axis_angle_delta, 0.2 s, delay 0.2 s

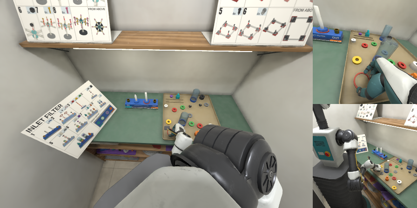R 240 -340 19, 34 15 -93, 40 -92 0, 30, tips 16 14 124, 15 75 125, 6 43 72, -10 40 65, -22 39 58. Base. Head -38 50. Camera 49 -51 720, 51 -39 -77, -62 -79 0

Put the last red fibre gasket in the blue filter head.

position: 0.5 0.0 3.4; rotation: 0.13 0.12 -0.99 0.6; gripper: 1.0; thumb: 0.0 1.1 -0.1; index: 0.2 -1.3 -0.2; middle: 0.0 0.0 -0.4; ring: 0.0 0.0 -0.4; little: 0.1 0.0 -0.4
base: 0.0 0.0 0.0
